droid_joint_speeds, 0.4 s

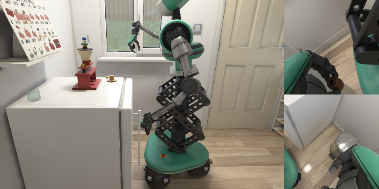R joints 44 68 -17 120 93 -103 20, 373 -271 1010, -48 1 -88, 79 43 -43, 17, tips 15 24 124, 15 70 125, 7 43 74, -10 41 66, -21 39 60. L joints -21 24 -10 81 83 -49 -111, 199 187 493, 4 -15 -99, -27 95 -15, 18, tips 15 -29 124, 24 -64 125, 6 -61 125, -10 -43 56, -22 -42 51. Torso joints 236. Base. Camera 56 1367 1219, 15 -93 -35, -99 -16 2

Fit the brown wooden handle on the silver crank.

[0.00, 0.00, 0.00, 0.00, 0.00, 0.00, 0.00, 0.82, 0.000, 0.000, 0.000, 0.000, 0.000, 0.000, 0.000, 0.000, 0.000, 0.000, 0.000, 0.000, 0.000, 0.000, 0.000, -0.42, 0.29, 0.34, 0.69, 0.43, -0.40, 0.08, 0.96, 0.000, 0.000, 0.000, 0.000, 0.000, 0.000, 0.000, 0.000, 0.000, 0.000, 0.000, 0.000, 0.000, 0.000, 0.000, 0.000, 0.000, 0.000, 0.000]
